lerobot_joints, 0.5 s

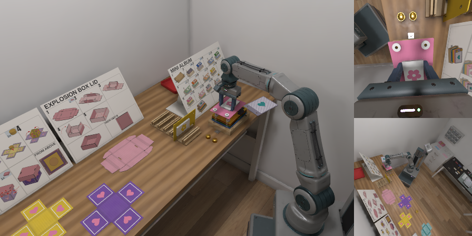R joints 46 21 7 75 -2 84 75, 451 -349 120, 1 0 -100, 91 -42 1, 55. Torso joints 229. Base. Camera 363 725 924, 24 -74 -63, -96 -27 -5
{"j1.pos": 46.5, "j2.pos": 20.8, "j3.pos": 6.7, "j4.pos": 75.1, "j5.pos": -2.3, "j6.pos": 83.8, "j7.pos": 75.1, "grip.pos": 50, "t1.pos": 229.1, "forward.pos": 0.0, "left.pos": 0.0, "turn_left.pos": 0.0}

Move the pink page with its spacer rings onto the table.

{"j1.pos": 37.2, "j2.pos": 17.8, "j3.pos": 8.7, "j4.pos": 79.7, "j5.pos": -2.4, "j6.pos": 82.6, "j7.pos": 87.0, "grip.pos": 45, "t1.pos": 229.1, "forward.pos": 0.0, "left.pos": 0.0, "turn_left.pos": 0.0}
